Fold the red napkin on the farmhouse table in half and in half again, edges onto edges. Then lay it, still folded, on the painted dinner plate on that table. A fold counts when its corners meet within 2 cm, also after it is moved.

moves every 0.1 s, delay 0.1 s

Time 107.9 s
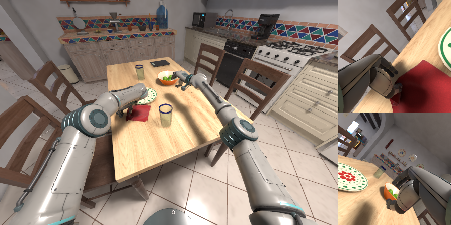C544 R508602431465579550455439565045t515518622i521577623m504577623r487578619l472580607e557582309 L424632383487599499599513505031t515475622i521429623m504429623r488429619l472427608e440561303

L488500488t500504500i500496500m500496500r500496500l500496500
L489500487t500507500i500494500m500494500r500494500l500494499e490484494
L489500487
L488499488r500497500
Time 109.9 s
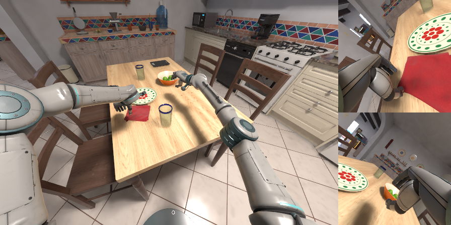C544 R508602431465579550455439565045t515518622i521577623m504577623r487578619l472580607e557582309 L434621380494600504571508430046t515483622i521422623m504422623r488421619l472420607e420539287

L523501505499519499500
L523501506499519498500
L523501506499518498500
L522501505499518499500
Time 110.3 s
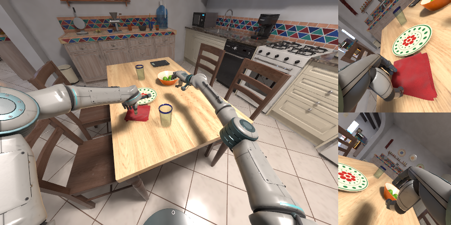C544 R508602431465579550455439565045t515518622i521577623m504577623r487578619l472580607e557582309 L443622382496600504552505414046t515483622i521422623m504422623r488421619l472420607e418540288

L521500505500517499500
L517500504500514499500
L512500503500510499500
L506501502500505499500
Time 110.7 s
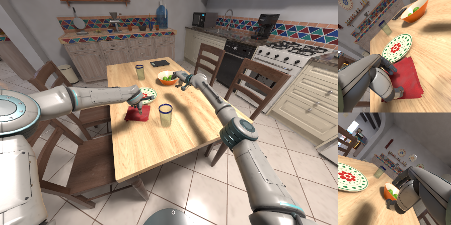C544 R508602431465579550455439565045t515518622i521577623m504577623r487578619l472580607e557582309 L452622384498600504529504404046t515483622i521422623m504422623r488421619l472420607e417543288

hold
hold
hold
L500500498502501501500t500494500i500508500m500505500r500505500l500505501
L500500497504502503500
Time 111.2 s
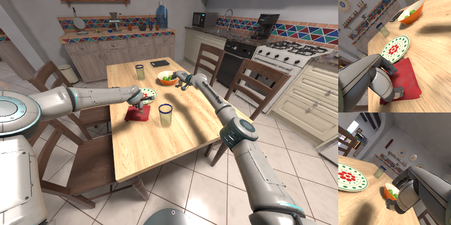C544 R508602431465579550455439565045t515518622i521577623m504577623r487578619l472580607e557582309 L452622384499600504528504404046t515483622i521422623m504422623r488422619l472420607e416543288

L500500495508504505500m500506500r500505500l500505501
L500502493511505506500t500496500m500504500r500505500l500504500
L499502491513505507500t501496499i500503499m500501499
L499502491513505508500t500498500i500500499m500501500r500502500
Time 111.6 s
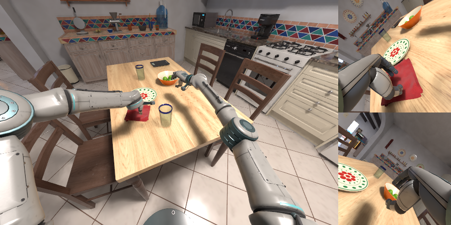C544 R508602431465579550455439565045t515518622i521577623m504577623r487578619l472580607e557582309 L452622382492598518521519404032t515476622i521430623m504429623r488428620l472426608e416539286

L499502491513505508500i500499500m500501500
L500502492513506508500l501501500
L499502492513506507500
L498502492513506507500
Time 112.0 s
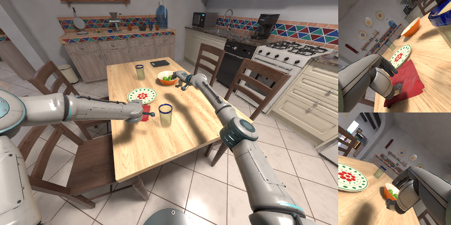C544 R508602431465579550455439565045t515518622i521577623m504577623r487578619l472580607e557582309 L451623379483591538509539409031t515475622i521430623m504430623r488430619l472428607e415537284

L499503492513506508500
L499503492513506508500
L500505492513505507500
L500508492512505507500
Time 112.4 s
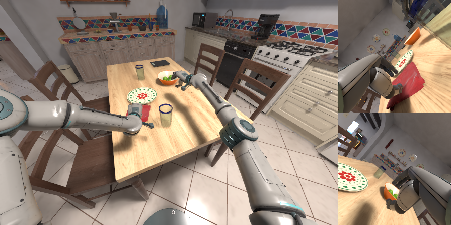C544 R508602431465579550455439565045t515518622i521577623m504577623r487578619l472580607e557582309 L451623376478581554498555417030t515475622i521430623m504430623r488430619l473428607e416538285

L500512492511505506500
L500514493509504505500
L500513494507503504500
L500509496505502503500
